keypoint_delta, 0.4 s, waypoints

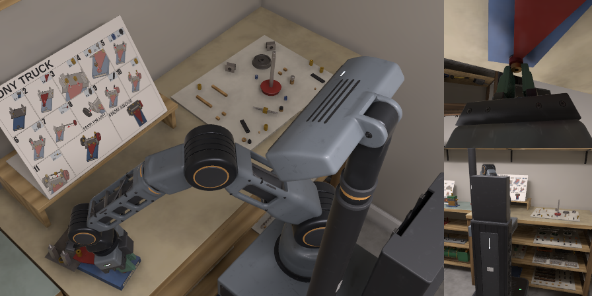R -229 1134 612, 33 94 3, -6 -1 100, 16. Base. Camera 1186, 0 76 65, 100 0 0

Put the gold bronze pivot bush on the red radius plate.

R500502500501499485499499515
